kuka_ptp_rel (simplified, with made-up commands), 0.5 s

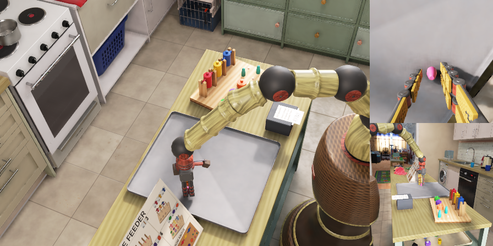R joints -8 40 30 67 0 43 0, 711 100 32, 0 0 -100, -15 99 0, 38. Torso joints 249. Base. Camera 557 1012 1580, 9 -63 -77, -100 -6 -7

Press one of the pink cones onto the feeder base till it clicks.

GRIP(8.9)
